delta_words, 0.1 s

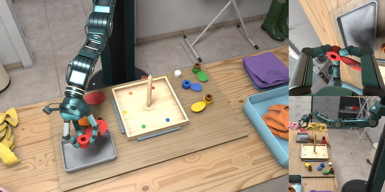R -188 803 443, 15 86 -48, 54 34 77, 31, tips 0 -27 152, 14 8 137, -25 14 154. Camera 966, 2 78 62, 100 -3 0

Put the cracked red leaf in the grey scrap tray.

R down 22 close 15t500505498i499499499m505497499
